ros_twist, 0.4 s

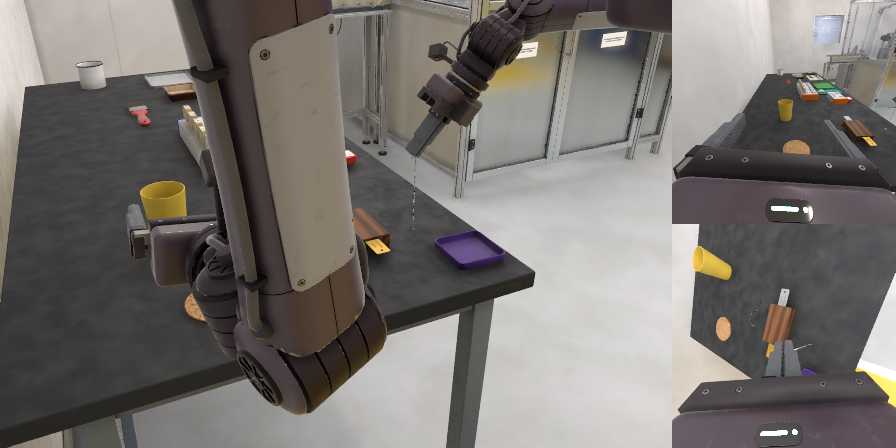R 490 -35 996, 32 48 -82, 11 -88 -47, 2. L 354 428 1076, 96 -26 -11, -27 -96 -12, 110. Camera -158 645 1344, 70 -54 -47, -62 -78 -2

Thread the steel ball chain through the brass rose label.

right_twist: {linear: {x: -0.018, y: 0.040, z: 0.042}, angular: {x: 0.00, y: 0.00, z: 0.00}}
right_gripper: {position: 0.006}
left_twist: {linear: {x: 0.000, y: 0.000, z: 0.000}, angular: {x: 0.00, y: 0.00, z: 0.00}}
left_gripper: {position: 0.110}
